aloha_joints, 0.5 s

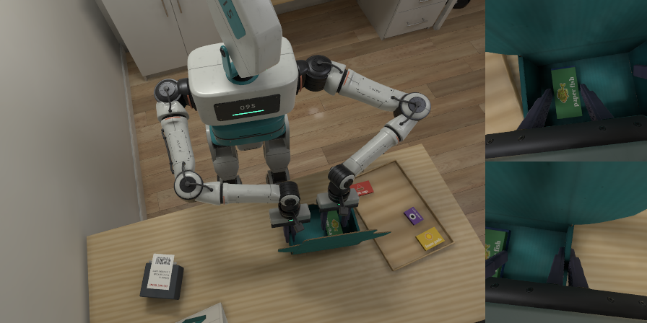R joints 79 -2 -94 80 -119 82 85, 496 83 36, 33 0 -94, 0 -100 0, 9. L joints 84 59 -102 119 -120 68 67, 471 250 35, 35 0 -94, 0 -100 0, 63. Torso joints 348. Base. Camera 709 -34 1174, -43 -1 -90, 14 99 -7
[1.468, 1.027, -1.778, 2.072, -2.098, 1.187, 1.175, 0.50, 1.382, -0.033, -1.646, 1.394, -2.082, 1.431, 1.485, 0.07, 0.348, 0.000, 0.000, 0.000]

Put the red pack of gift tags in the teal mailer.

[1.627, 1.098, -1.693, 2.135, -1.886, 1.309, 1.025, 0.50, 1.375, -0.031, -1.652, 1.405, -2.102, 1.428, 1.499, 0.00, 0.349, 0.000, 0.000, 0.000]
